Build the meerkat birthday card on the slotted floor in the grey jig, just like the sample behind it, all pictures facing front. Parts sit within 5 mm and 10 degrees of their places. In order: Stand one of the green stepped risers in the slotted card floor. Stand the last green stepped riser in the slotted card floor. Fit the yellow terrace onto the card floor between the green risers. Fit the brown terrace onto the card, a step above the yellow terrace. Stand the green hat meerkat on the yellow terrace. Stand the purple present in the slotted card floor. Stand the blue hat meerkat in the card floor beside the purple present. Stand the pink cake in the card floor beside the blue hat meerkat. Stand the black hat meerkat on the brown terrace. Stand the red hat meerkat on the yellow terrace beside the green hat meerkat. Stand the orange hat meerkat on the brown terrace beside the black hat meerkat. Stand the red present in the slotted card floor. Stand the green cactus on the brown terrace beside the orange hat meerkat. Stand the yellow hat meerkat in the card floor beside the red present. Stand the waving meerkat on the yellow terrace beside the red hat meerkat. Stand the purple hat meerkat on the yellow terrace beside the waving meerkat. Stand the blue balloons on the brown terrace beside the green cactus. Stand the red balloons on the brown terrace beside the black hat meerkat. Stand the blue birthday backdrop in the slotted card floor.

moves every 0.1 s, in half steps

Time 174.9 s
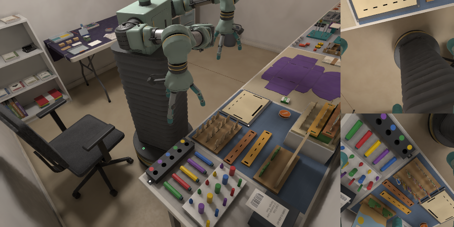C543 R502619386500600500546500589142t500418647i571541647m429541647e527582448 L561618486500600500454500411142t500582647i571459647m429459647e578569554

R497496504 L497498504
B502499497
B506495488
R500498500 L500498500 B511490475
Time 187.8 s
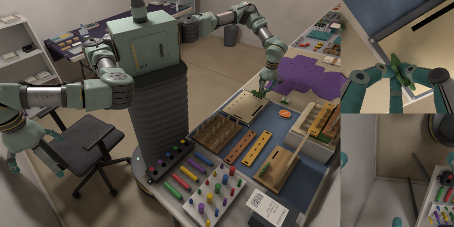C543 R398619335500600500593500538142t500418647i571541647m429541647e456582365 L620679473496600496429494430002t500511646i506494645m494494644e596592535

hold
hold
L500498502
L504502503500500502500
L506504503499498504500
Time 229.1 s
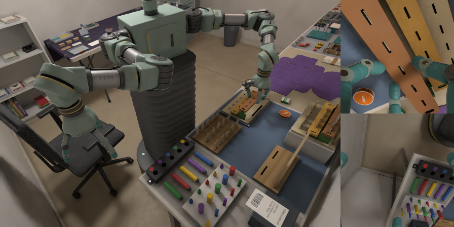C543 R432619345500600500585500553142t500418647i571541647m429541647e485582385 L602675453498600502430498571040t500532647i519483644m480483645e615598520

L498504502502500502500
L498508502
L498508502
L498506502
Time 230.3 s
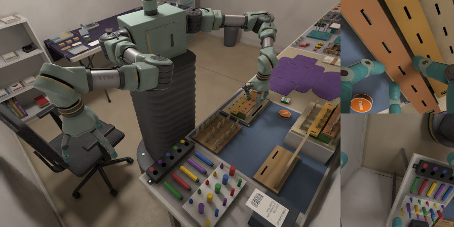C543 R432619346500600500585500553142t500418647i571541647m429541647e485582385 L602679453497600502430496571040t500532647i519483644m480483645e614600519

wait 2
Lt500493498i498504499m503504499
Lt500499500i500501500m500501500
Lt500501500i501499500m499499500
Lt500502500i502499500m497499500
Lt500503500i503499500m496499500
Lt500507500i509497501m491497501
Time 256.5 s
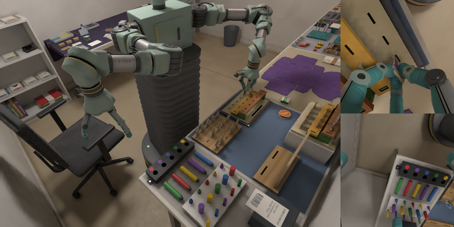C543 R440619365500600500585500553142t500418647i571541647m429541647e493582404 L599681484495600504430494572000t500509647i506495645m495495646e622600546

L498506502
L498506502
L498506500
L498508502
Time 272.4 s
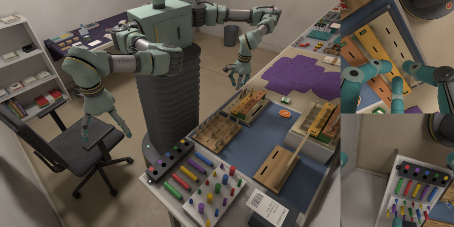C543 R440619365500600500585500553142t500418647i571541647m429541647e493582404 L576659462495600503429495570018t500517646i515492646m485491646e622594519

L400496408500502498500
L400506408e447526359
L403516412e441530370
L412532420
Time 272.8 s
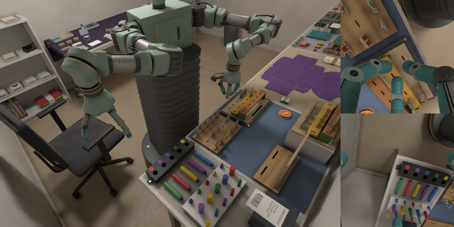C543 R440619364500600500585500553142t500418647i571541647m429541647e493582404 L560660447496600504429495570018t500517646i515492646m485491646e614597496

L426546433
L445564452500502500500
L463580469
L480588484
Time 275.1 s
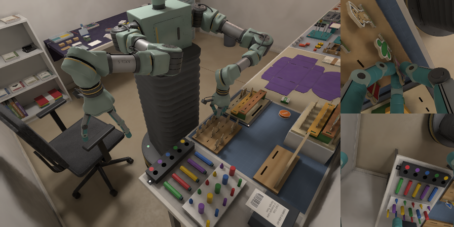C543 R440619364500600500585500553142t500418647i571541647m429541647e493581404 L551684438496600504430495571003t500512647i508495647m494496647e603613483

Lt500483492i481511487m516510488
Lt500484491i481512486m517511487
hold
hold
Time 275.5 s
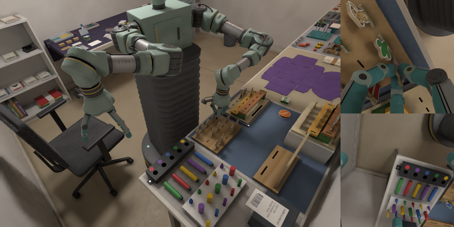C543 R440619364500600500585500553142t500418647i571541647m429541647e493581404 L551684438496600504430495571000t500509646i506496646m494496646e603613483

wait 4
L497490504
L497478504
L501456506
L509434510e515466507
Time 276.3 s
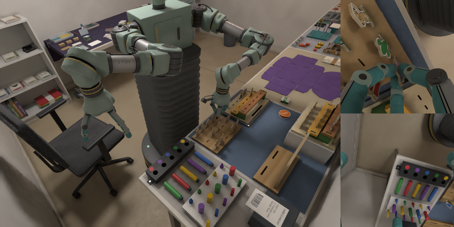C543 R440619364500600500585500553142t500418647i571541647m429541647e493581404 L550682438496600504430495571000t500509646i506496646m494496646e604612483

L521420522
L538420537
L557432556
L576450576
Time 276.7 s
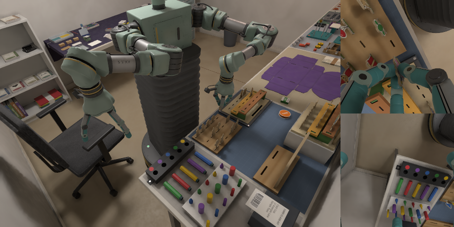C543 R440619364500600500585500553142t500418647i571541647m429541647e493581404 L556669443497600504430495571000t500509646i506496646m494496646e609604488

L590468591
L597484596
L597502596
L594520593
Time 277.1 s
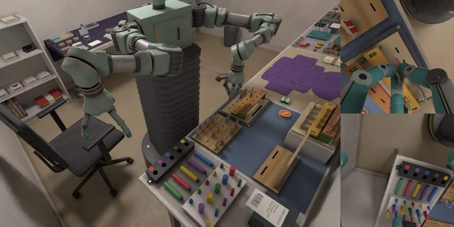C543 R440619365500600500585500553142t500418647i571541647m429541647e493581404 L571666457496600504430495571000t500509646i506496646m494496646e619599508

L582538581
L564554566500500500500
L543564544
L524566526
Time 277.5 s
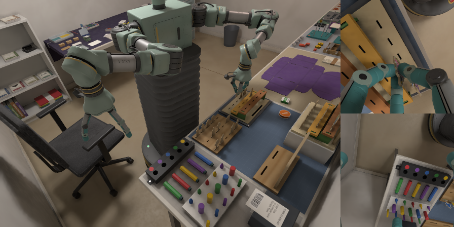C543 R440619365500600500585500553142t500418647i571541647m429541647e493581404 L583674469496600504430495571000t500509646i506496646m494496646e622601525

L510554512
L501532504
hold
hold
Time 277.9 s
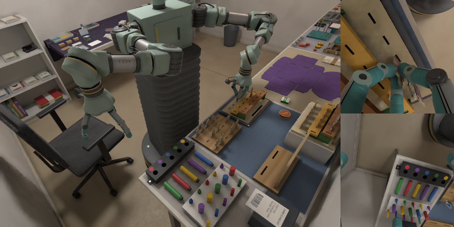C543 R440619365500600500585500553142t500418647i571541647m429541647e493582404 L585681470496600504430495571000t500509646i506496646m494496646e622604527

hold
hold
L496500501
L496504501498498500500
L496506501496496499500
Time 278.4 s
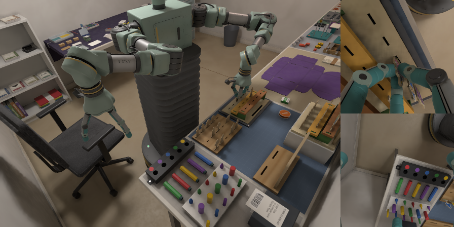C543 R440619365500600500585500553142t500418647i571541647m429541647e493582404 L585682470496600503429495571000t500509646i506496646m494496646e622605527

L498506502
L498504500498498500500
L500504500
L500506500
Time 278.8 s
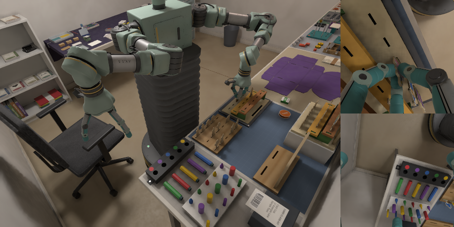C543 R440619365500600500585500553142t500418647i571541647m429541647e493582404 L585683470496600502429496570000t500509646i506496646m494496646e622606527

L498510502
L498512502
L498512502
L498508502
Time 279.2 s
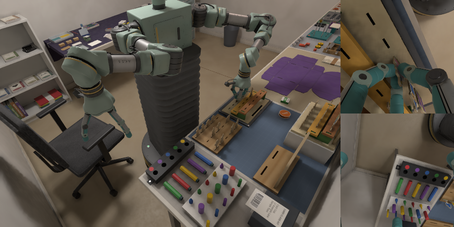C543 R440619365500600500585500553142t500418647i571541647m429541647e493582404 L585685470496600502429496570000t500509646i505496646m495496646e622607527

hold
hold
hold
hold
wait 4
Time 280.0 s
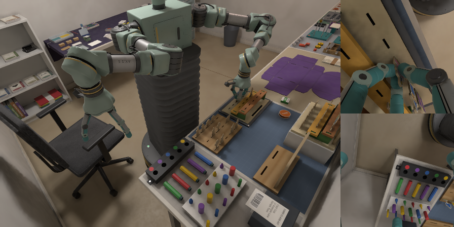C543 R440619365500600500585500553142t500418647i571541647m429541647e493582404 L585685470496600502429496570000t500509646i505496646m495496646e622607527

L498498502
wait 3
L498498502
hold
hold
Li483512487
Lt500487493i486510489m513509490
Lt500495497i495504496m505504496
L498502502t500501500i502500500m498500500
Lt500502500i504499500m496499500
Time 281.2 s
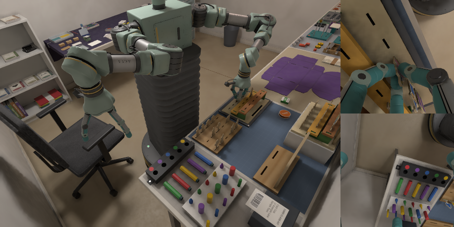C543 R440619365500600500585500553142t500418647i571541647m429541647e493582404 L585685470496600502429496570002t500511646i506495646m494495646e622607527

Lt500503500i505499500m495499500
Lt500503500i505498500m495498500
Lt500506500i507497501m493497501
Lt500504500
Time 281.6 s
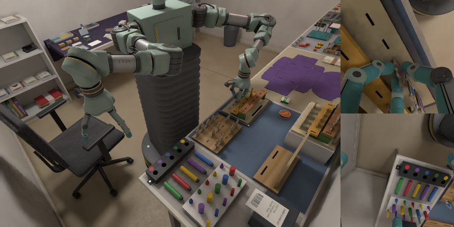C543 R440619365500600500585500553142t500418647i571541647m429541647e493582404 L585686470496600502429496570013t500515647i512493646m488493646e622607527

hold
hold
hold
hold
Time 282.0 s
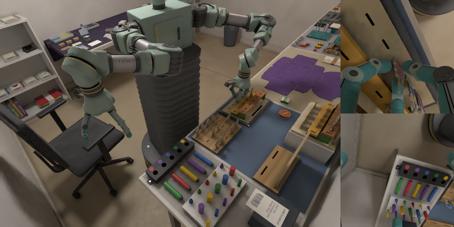C543 R440619365500600500585500553142t500418647i571541647m429541647e493582404 L585686470496600502429496570019t500517647i516491647m484492647e622607527

L500496500i499500500m501500500
hold
L500494500
L498482502
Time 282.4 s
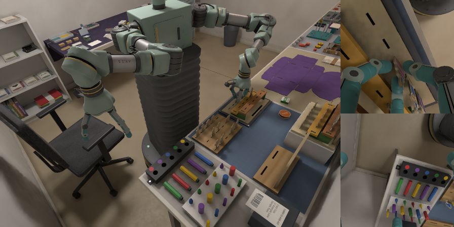C543 R440619365500600500585500553142t500418647i571541647m429541647e493582404 L585685470496600502429496570018t500517647i515491647m485492647e622607527

L498466502
L498438500
L496416499
L488404490
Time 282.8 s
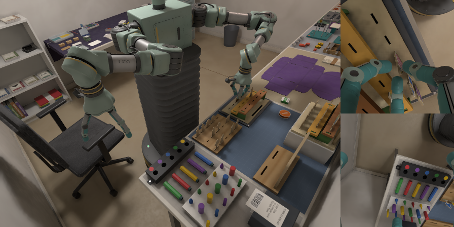C543 R440619365500600500585500553142t500418647i571541647m429541647e493582404 L585678470496600502429496570018t500517647i515491647m485492647e622603527

L473408479
L451422455
L430436433502502500500
L411452416
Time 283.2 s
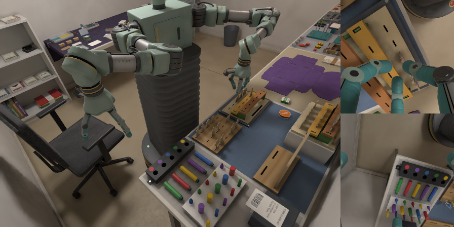C543 R440619365500600500585500553142t500418647i571541647m429541647e493582404 L579664464496600502429496570018t500517647i515491647m485492647e622597519

L400466408
L395478403
L393486403
L393490401500500500500
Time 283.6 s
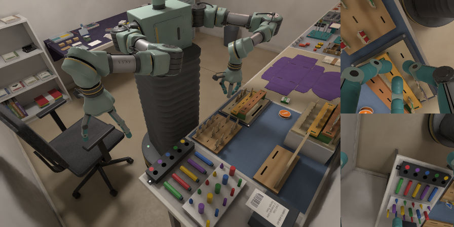C543 R440619364500600500585500553142t500418647i571541647m429541647e493582404 L562660448496600503429495570018t500517647i515491647m485492647e614596495

L393490401
L393492401e413512380
L395496403
L399508406
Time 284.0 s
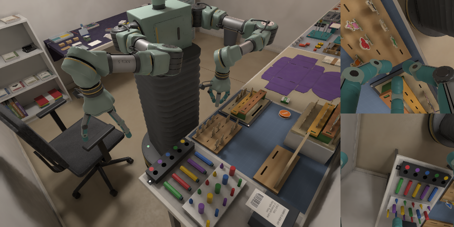C543 R440619364500600500585500553142t500418647i571541647m429541647e493581404 L545659431496600504429495570018t500517647i515491647m485492647e600597475

L404522410500502500500
L421540428
L440556445
L465572468
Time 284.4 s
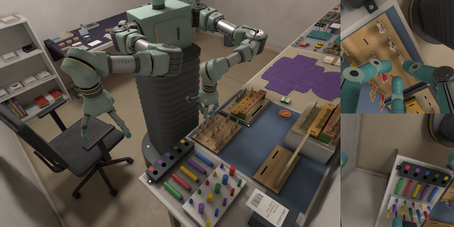C543 R440619364500600500585500553142t500418647i571541647m429541647e493581404 L530665418496600505430494571018t500517647i515491647m485492647e585600462

L482582485
L494576497
L498560502
L500536502e491534503
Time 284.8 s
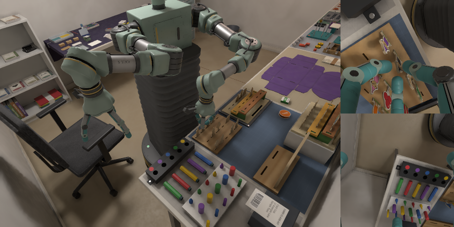C543 R440619364500600500585500553142t500418647i571541647m429541647e493581404 L528677416496600504430494571018t500517647i515491647m485492647e581608461

hold
hold
hold
hold
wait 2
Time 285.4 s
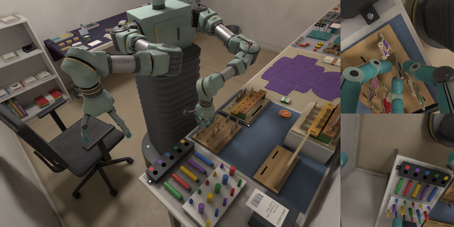C543 R440619364500600500585500553142t500418647i571541647m429541647e493581404 L528680416496600504430495571018t500517647i515491647m485492647e581611461

L503496505
L503496507
hold
L501498504
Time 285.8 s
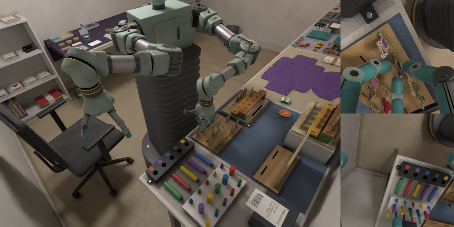C543 R440619364500600500585500553142t500418647i571541647m429541647e493581404 L528680416496600504430495571018t500517647i515491647m485492647e581611461

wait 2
Lt500495500i495503500m504502500
hold
Lt500495500i495503500m504502500
Lt500495500i495503500m504503500
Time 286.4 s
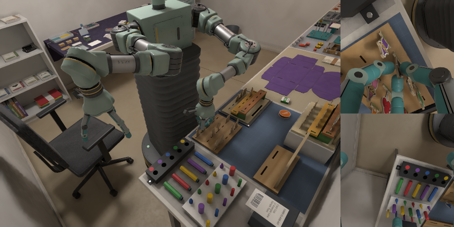C543 R440619364500600500585500553142t500418647i571541647m429541647e493581404 L528680416496600504430495571009t500513647i510494647m489493647e581611461

Lt500495500i495503500m504503500
Lt500500499i499501499m503502500
Lt500495497i494504495m506504496
L502498502t500489494i487508491m512508491
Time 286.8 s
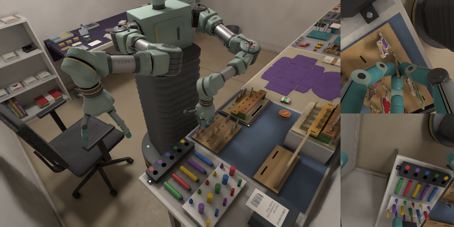C543 R440619364500600500585500553142t500418647i571541647m429541647e493581404 L528680416496600504430495571003t500511647i507495646m492495647e581611461

Lt500484491i483511487m517510487
Lt500485492i483511488
hold
hold
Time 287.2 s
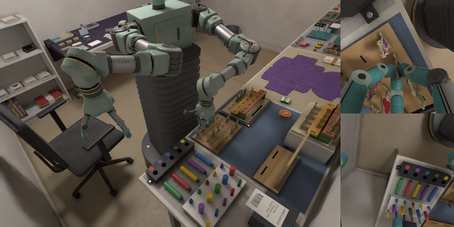C543 R440619364500600500585500553142t500418647i571541647m429541647e493581404 L528680416496600504430495571000t500509646i505496645m494496645e581611461

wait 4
L500492502
L500480502
L502458502
L502426502
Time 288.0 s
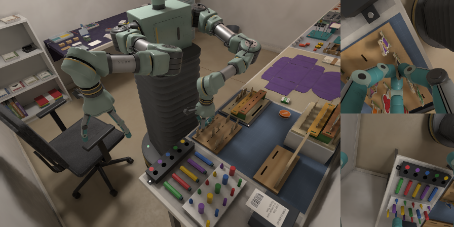C543 R440619364500600500585500553142t500418647i571541647m429541647e493581404 L528677416496600504430495571000t500509646i505496645m494496645e582609461

L503396505
L505370507
L510360510e516414501
L516354513
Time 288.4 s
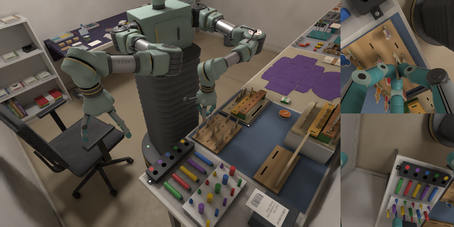C543 R440619364500600500585500553142t500418647i571541647m429541647e493581404 L529659416496600503430495571000t500509646i505496645m494496645e584596460

L526362517
L536380524
L546410530
L557448536
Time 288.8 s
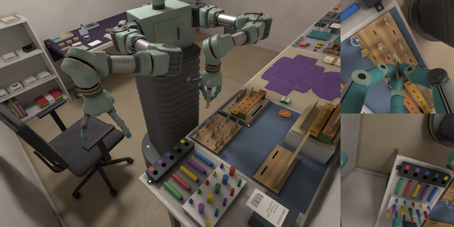C543 R440619364500600500585500553142t500418647i571541647m429541647e493581404 L534639419496600503430495571000t500509646i505496645m494496645e589583464

L571480545
L592504554e571508569
L609518565e581518585
L620526571e583520597
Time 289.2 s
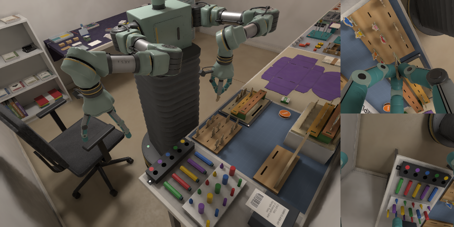C543 R440619364500600500585500553142t500418647i571541647m429541647e493582404 L548637427496600504430495571000t500509646i505496645m494496645e600582475

L623528576e581520607
L625528576
L623528576
L623528574
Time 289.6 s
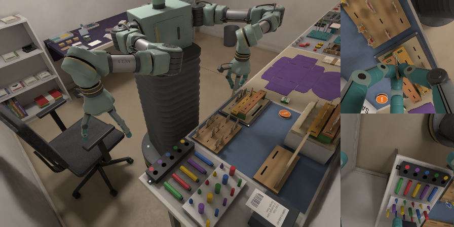C543 R440619365500600500585500553142t500418647i571541647m429541647e493581404 L569642439496600503430495571000t500509646i505496645m494496645e613584493

L623528574
L623526574
L623528574
L620530571
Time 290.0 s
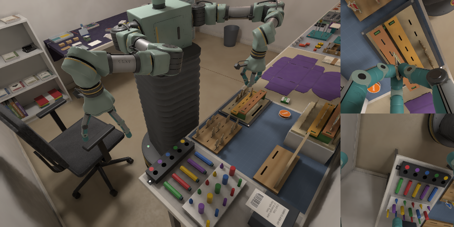C543 R440619365500600500585500553142t500418647i571541647m429541647e493581404 L589647450496600504430494571000t500509646i505496645m494496645e621586513

L610538568
L588550554
L564560541
L536568524
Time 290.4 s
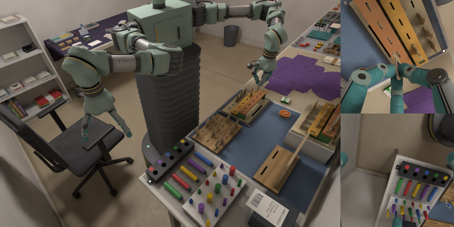C543 R440619365500600500585500553142t500418647i571541647m429541647e493581404 L606655460496600504430494571000t500509646i505496645m494496645e623589526

L518562513
L505542505
hold
hold
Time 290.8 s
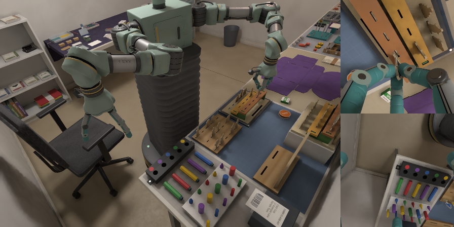C543 R441619365500600500585500553142t500418647i571541647m429541647e493581404 L609664461496600504430494571000t500509646i505496645m494496645e623593528

hold
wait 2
L496496499
L494496499
L494496499
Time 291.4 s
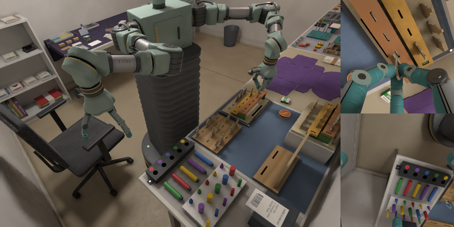C543 R440619365500600500585500553142t500418647i571541647m429541647e493581404 L608664461496600504430495571000t500509646i505496645m494496645e623593528

hold
hold
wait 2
L496502501500500502500
L496504501499500504500
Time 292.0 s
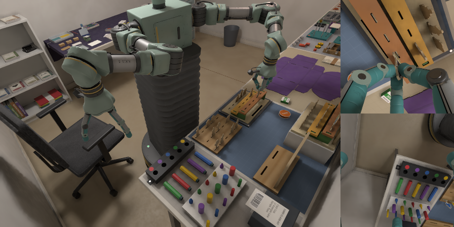C543 R440619365500600500585500553142t500418647i571541647m429541647e493581404 L608664461496600504430495571000t500509646i505496645m494496645e623593527

L496504501
L498502502
L498502502
L498502502
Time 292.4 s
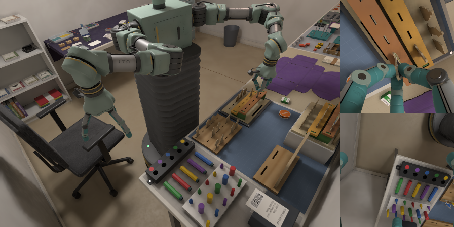C543 R440619365500600500585500553142t500418647i571541647m429541647e493581404 L608665461494600504430493571000t500509646i505496645m494496645e623593528

L498502500
L498504500
L498508500
L498510502
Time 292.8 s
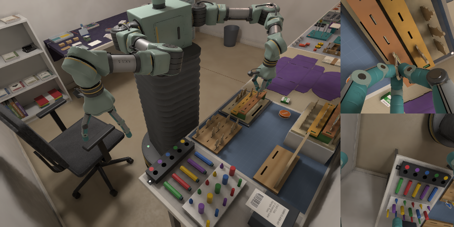C543 R440619365500600500585500553142t500418647i571541647m429541647e493581404 L608666461494600503430493571000t500509646i505496645m494496645e623594527

L498512502
L498508502
L498504502
hold
